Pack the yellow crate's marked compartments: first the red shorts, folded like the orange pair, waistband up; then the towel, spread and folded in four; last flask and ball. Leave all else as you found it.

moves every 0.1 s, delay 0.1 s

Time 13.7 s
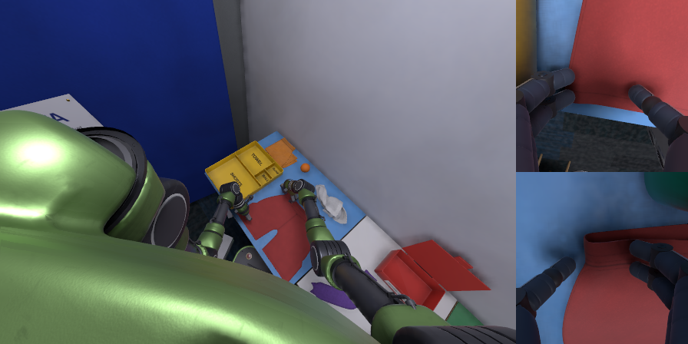C560 R544744351500600500560500420052t500465645i512535647m488535647e554648260 L478744323500600500570500428052t500535645i512466646m488466646e452655257

R499502499 L500502499
R499502499 L500503499
R499502498 L500503499
R499502498 L500503499
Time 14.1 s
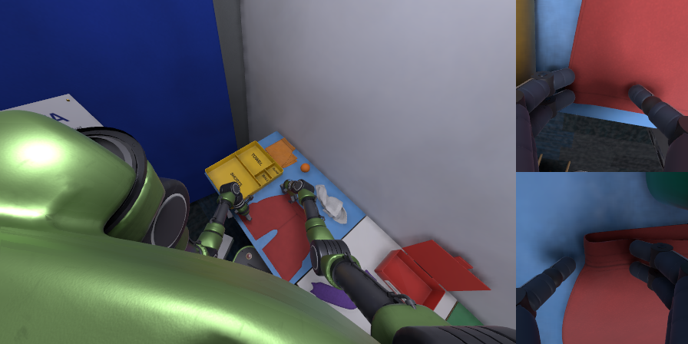C560 R544745351500600500560499420052t500465645i512535647m488535647e554648261 L478745323500600500570500428052t500535645i512466646m488466646e452655257

hold
hold
R500500499
hold
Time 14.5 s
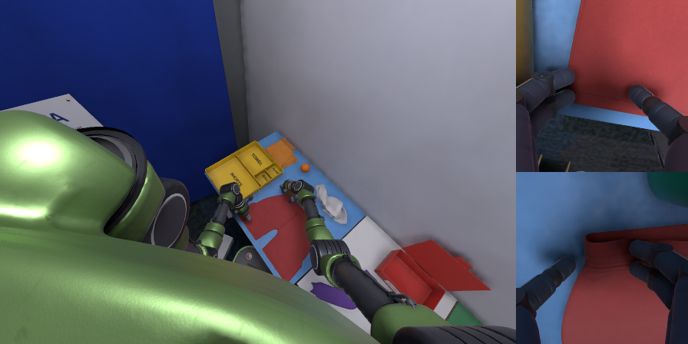C560 R543745351500600500560499420052t500465645i512535646m488535647e554648261 L478745323500600500570500428052t500535645i512466646m488466646e452655257

hold
R500501499 L500500499
R500502499i500499500 L500501499
L500502499
Rm500499500
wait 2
Rt500505500i500495500m500495500 Lt500495500i500505500m500505500
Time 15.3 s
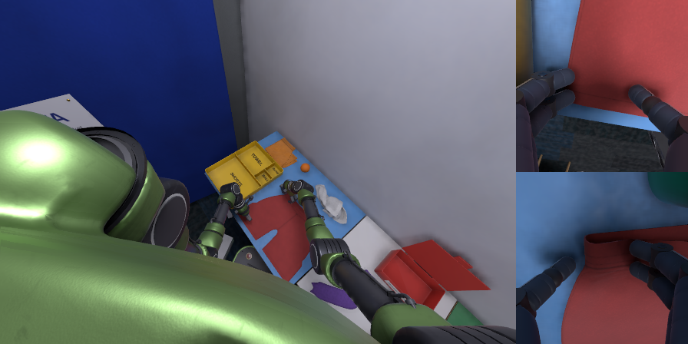C560 R543746351501600499560499420052t500465645i512535646m488535646e554648262 L478746323500600501570500428052t500535645i512466646m488466646e452655258

hold
Rt500505500m500495500
Rt500505500i500496500m500495500 Lt500496500i500505500m500504500
Rt500505500i500496500m500495500 Lt500496500i500505500m500504500
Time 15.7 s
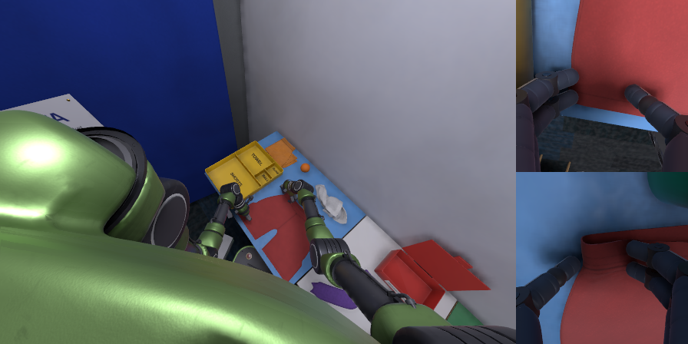C560 R543746351501600499560499420044t500470645i512531646m488531646e554648262 L478746323500600501570500428044t500531645i512470646m488469646e452655258

Rt500505500i500496500m500495500 Lt500495500i500505500m500504500
Rt500505500i500496500m500495500 Lt500496500i500505500m500504500
Rt500504500i500496500m500495500 Lt500496500i500505500m500504500
Rt500505500i500496500 Lt500496500i500505500m500504500
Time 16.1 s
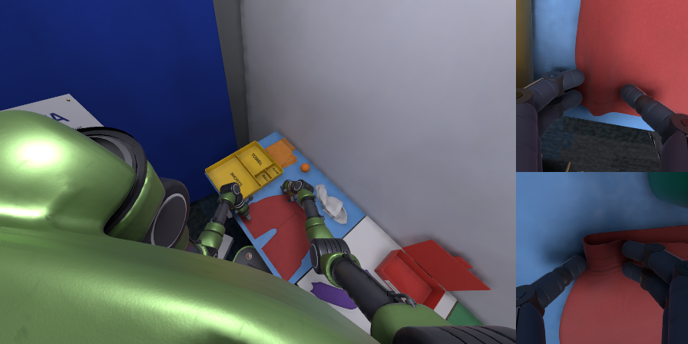C560 R543746351501600499560499420033t500476645i512527646m488527646e554648262 L478746323500600501570500428035t500527645i512475646m488474646e452655258

Rt500505500m500495500 Lt500496500i500505500m500504500
Rt500505500i500496501 Lt500495500i500504500m500504500
Rt500505500m500496500 Lt500495500i500504500m500504501
Rt500505500i500496500m500496500 Lt500495500i500504500
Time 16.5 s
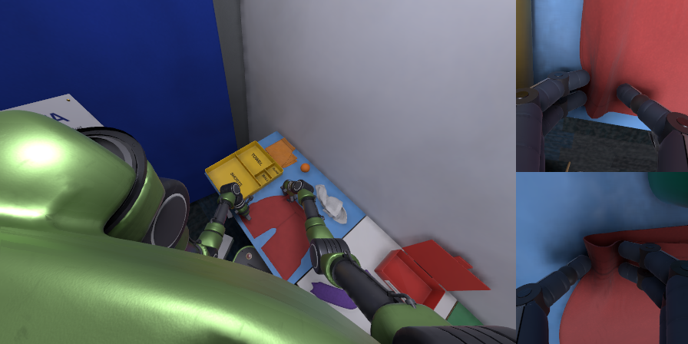C560 R543746351500600499560499420025t500481645i512524646m488523646e554648262 L478746323500600501570500428026t500522645i512480646m488478646e452655258

Rt500505500i500495500m500496500 Lt500495500i500504500m500504500
Rt500505500m500495500 Lt500495500i500505500m500505500
Rt500505500i500496500 Lt500495500i500505500
Rt500505500i500496501m500496501 Lt500495500i500505500m500504500
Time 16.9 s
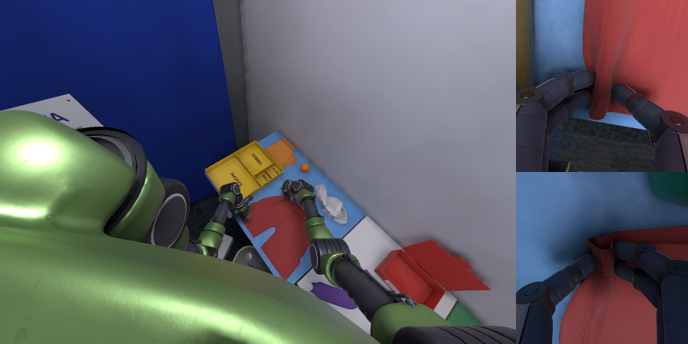C560 R543746351500600499560499420015t500487646i512519646m488519646e554648262 L478746323500600500570500428016t500517646i512485646m488483646e452655258

Rt500506500i500496501m500496501 Lt500495500i500505500m500504500
Rt500506499i500496500m500495500 Lt500494500i500505500m500504501
Rt500506500i500495500m500494500 Lt500494500i500505500m500504501
Rt500506500i500494500m500494500 Lt500494499i500505500m500505500
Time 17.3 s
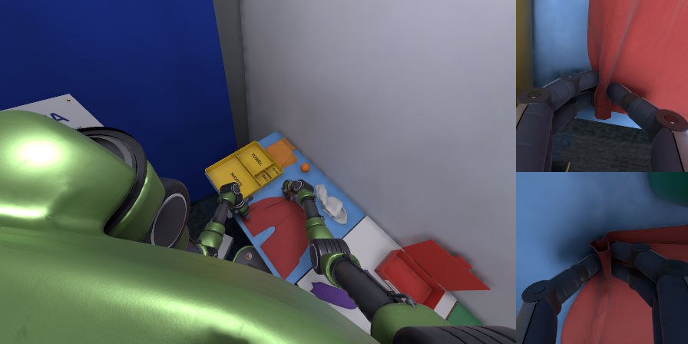C560 R541745348500600499560499420006t500492646i512516647m488515647e552647259 L476745319501600500570500428007t500513646i512490647m488487647e450654254

Rt500506500m500494500 Lt500493500i500506500m500506500
Rt500502498i500494499m500498499 Lt500498499i500506499m500506499
Rt500509496i500494498m500493498 Li500507499m500506499
Rt500518491i500487495m500486494 Li500508499m500507499
Rt500525486i500482492m500480492 Lt500493497i500505498m500504498
Rt500526484i500480491m500479490 Lt500483493i500510494m500510495
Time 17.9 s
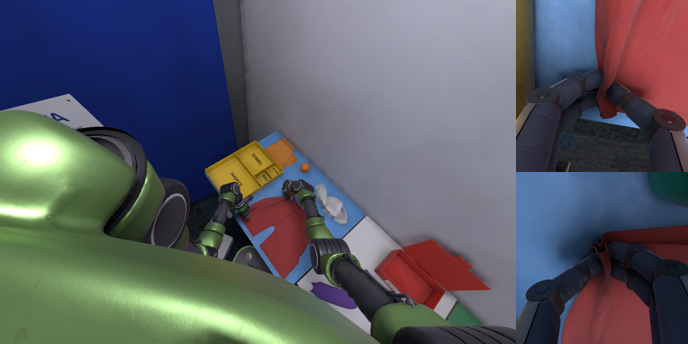C560 R541745348500600499560499420002t500494646i512514647m488513647e552647259 L476745320500600501570500428002t500513647i512495648m488493647e450654254

Lt500475488i500516491m500516492
Rm500479491 Lt500473486i500519490m500518491
Lt500475486
hold
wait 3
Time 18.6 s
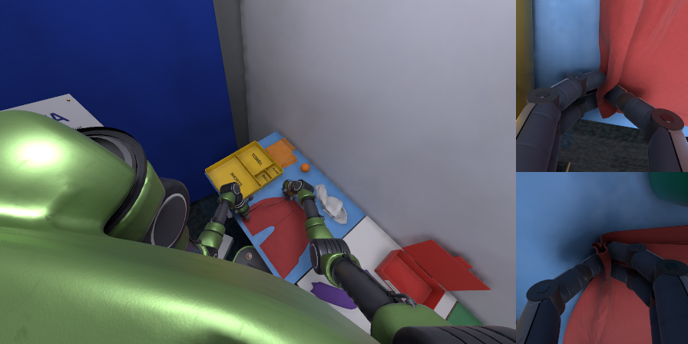C560 R543745351500600499560499420001t500494646i512513647m488513647e554648262 L479746323501600501570500428000t500509646i512495647m488495646e452655258

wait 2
R501499498 L500496498
R501495497 L500491497499501501500
R502493497 L501487496
R502490496 L502484495500502500500
R503489496 L504482493
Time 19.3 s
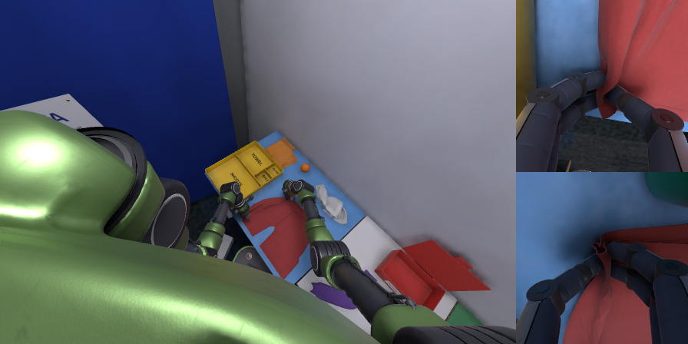C560 R544744350500600499560499420001t500495646i512513647m488513647e554648260 L479743322500600500569500428000t500509645i512495647m488495646e452655256

R503488495 L505481492500502500500
R504488494 L506481491
R504488494 L506480490500502500500
R505488494 L507480489
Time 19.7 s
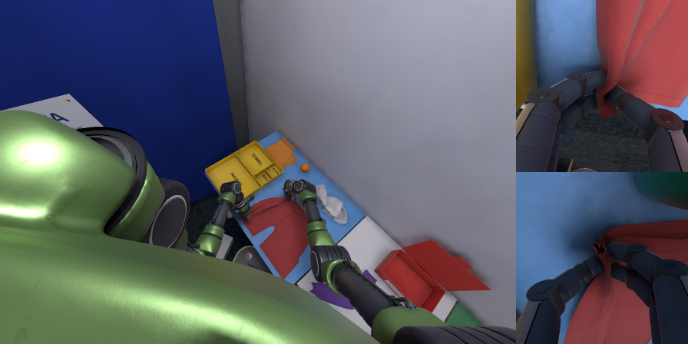C560 R544741349500600500560500420001t500495646i512513647m488513647e555650257 L480737320500600500568500426000t500509645i512495647m488495646e451654254

R505488493 L508480488500502500500
R505488493 L509480488
R505488492 L509480487500502500500
R506488491 L510479485500502500500
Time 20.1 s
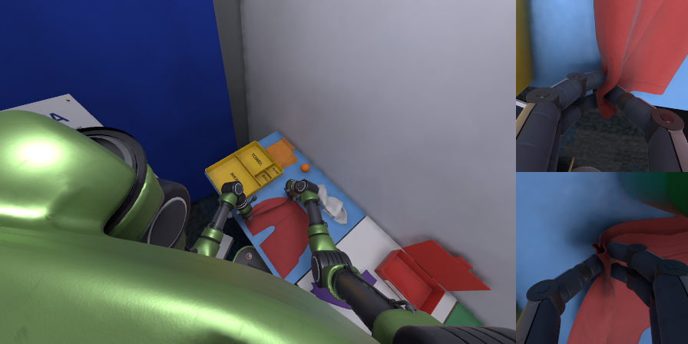C560 R546737347500600500560500420001t500495646i512513647m488513647e555651253 L483731317500600500566500425000t500509645i512495647m488495646e449653250

R506487491 L510479485500502500500
R507488490 L511479483500502500500
R507488489 L512480483500502500500
R508488489 L513480482500502500500
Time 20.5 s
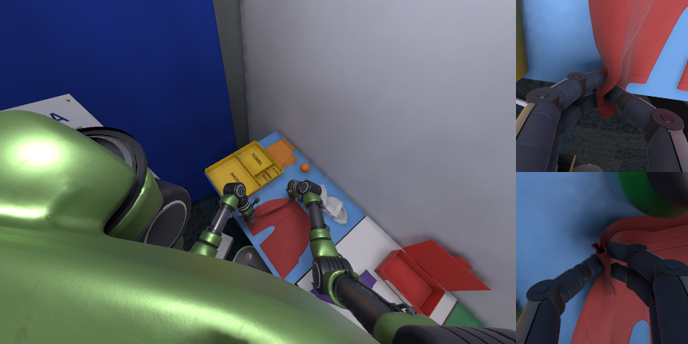C560 R548734345500600500560500420001t500495646i512513647m488513647e555652249 L486725312500600500565500424000t500509645i512495647m488495646e446652246

R508488488 L513480481500502500500
R508488488 L514480480500503499500
R508488488 L515480479
R509489487 L515481477500503500500
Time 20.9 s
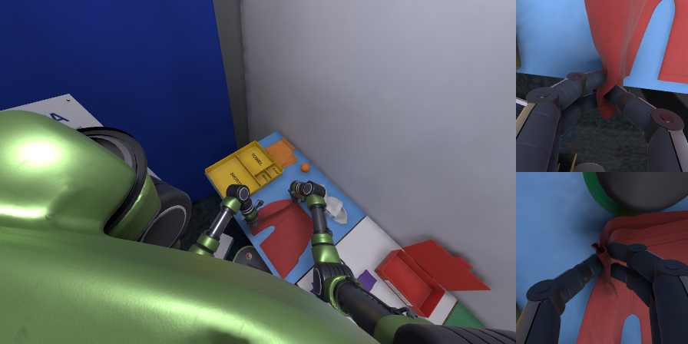C560 R550730341500600500560500420001t500495646i512513647m488513647e556653244 L490719307500600501563500422000t500509645i512495647m488495646e442651244

R510489486 L516482476
R511489485501500501500 L517482475501502501500
R511489484 L519483473502502502500
R512490483502500502500 L520485472503503502500
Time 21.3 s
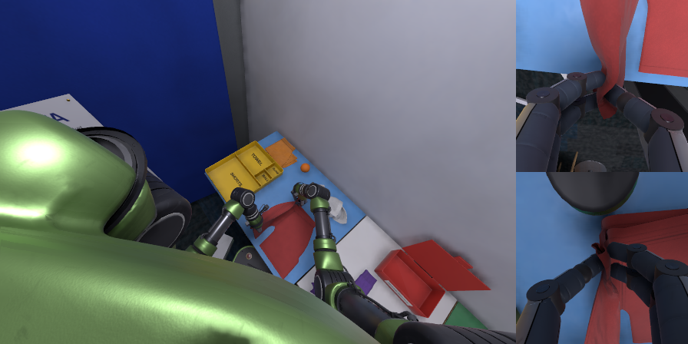C560 R553727337500600500560500420001t500495646i512513647m488513647e556654239 L495713300499600501561502421000t500509645i512495647m488495646e436650243

R513492482503500502500 L521488470504503503500
R513496482504500503500 L521494470505503503500
R513499482505500503500 L521500469505502504500i500519490
R512502482506500504500 L521505470506502504500
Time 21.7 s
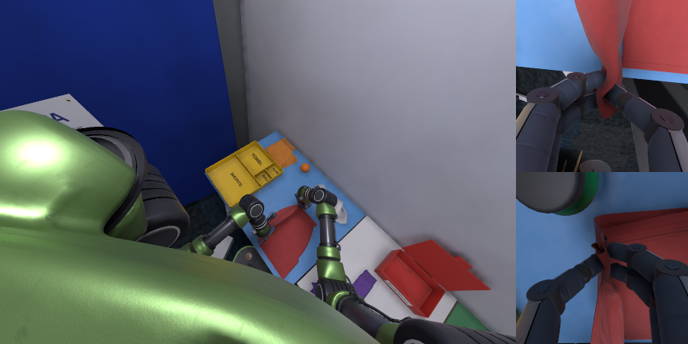C560 R557724332497600503560504420001t500495646i512513647m488513647e556655233 L502710291495600506558508419000t500509645i512495647m488495646e428649247

R512504483506500504500 L521508471506502505500
R512506483507500505500 L520511472507503505500
R511506485507500505500 L518512474506503505500
R508505488 L513509481505502503500
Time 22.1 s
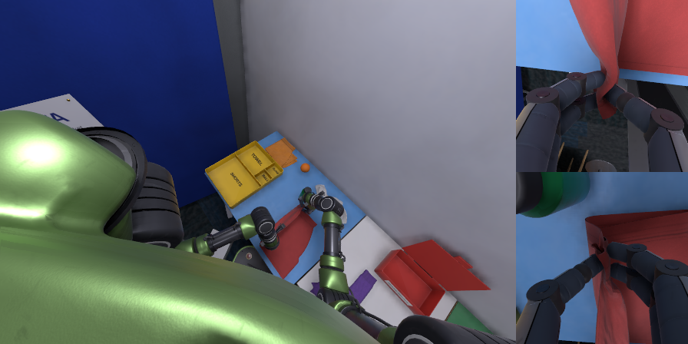C560 R561726327492599510560513421001t500495646i512513647m488513647e555656226 L508713283490599513556517419000t500509645i512494647m488495646e424650257

hold
R501501497502500501500
L500500498500500500500
hold
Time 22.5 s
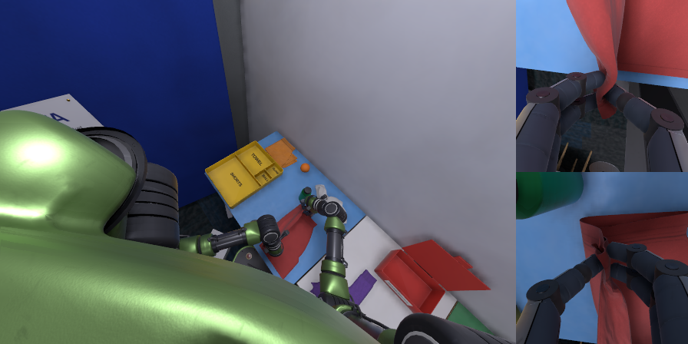C560 R560726322490599514559517421001t500494646i512513647m488513647e552655220 L508714276488598517554521419000t500509645i512494647m488495646e422650258

hold
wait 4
R501500498 L500501498
R503502495502500502500 L505505492502501502500
R506505491505500504500 L509510486504502504500
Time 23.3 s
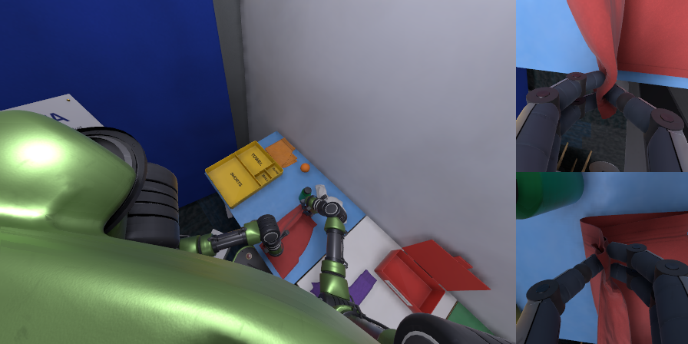C560 R560726322489598514559518422001t500494646i512513647m488513647e552655220 L508714276488598517554521419000t500509645i512494647m488495646e423650258

R508507488507500505500 L513513481506502505500
R509508487508500506500 L514515480507502506500
R508509487508500506500 L514516480507502506500
R508509489508500506500 L513517481506502506500
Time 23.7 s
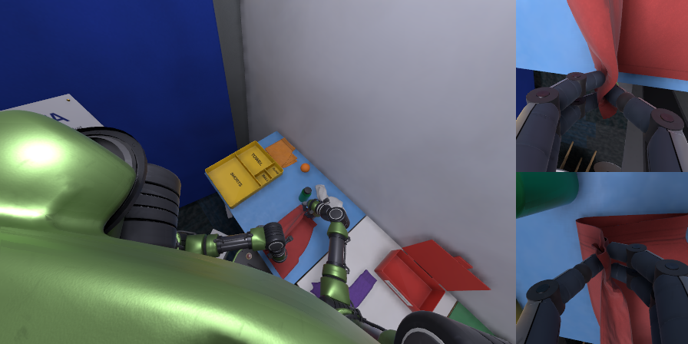C560 R564729322485597520558525423001t500494646i512513647m488513647e553656220 L514718275483596522552527419000t500509645i512494647m488495646e429652267

R507510489507501505500 L512517481506502505500
R507510490507501505500 L511518482505502505500
R506510490506500504500 L511518483505502504500
R506509491506500504500 L510518485504502504500
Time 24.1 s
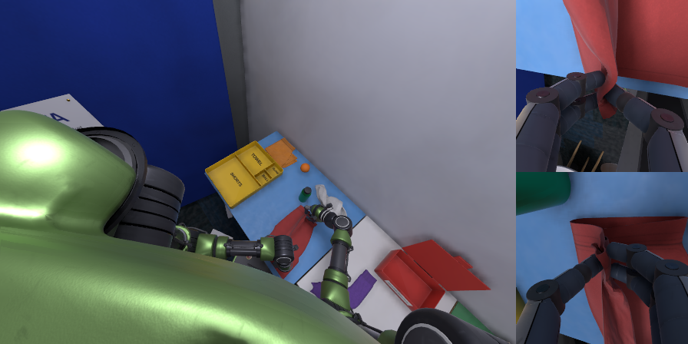C560 R564731316479594527556534425001t500494646i512513647m488513647e549655215 L516723266478593529548536420000t500509645i512494647m488495646e434654267

R506509491506500504500 L509518486504502504500
R505509492505501504500 L509518487503502503500
R505510493504500503500 L508518487503502503500
R504510494504500502500 L507518489
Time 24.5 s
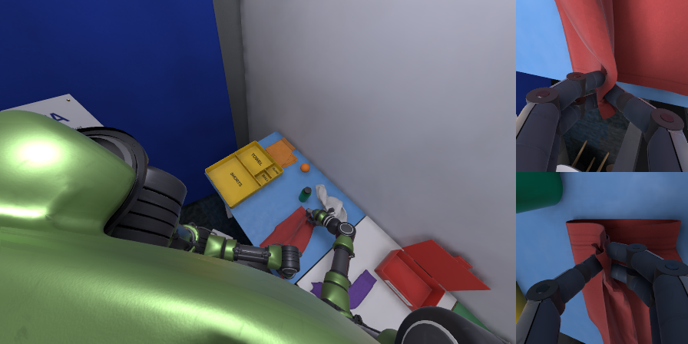C560 R566734313475591533555542427001t500494646i512513646m488513647e549655215 L519729262474591534545542421000t500509645i512494647m488495646e441655268

R504510494503500502500 L506518490502501502500
R503509494 L505518491501501502500
R503509495502500501500 L504517492501502502500
R502509496 L503517493
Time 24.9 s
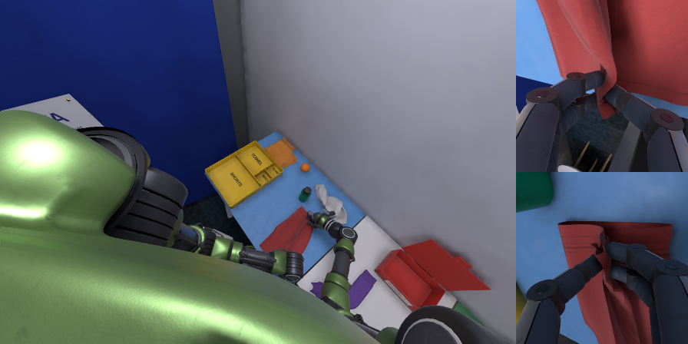C560 R567738312473589536554545429001t500494646i512513646m488513647e549655216 L521735259473589536542545422000t500509645i512494647m488495646e447655267

R502509497501500501500 L503516494
R501508498 L502514496500501501500
L501510497
L500505498
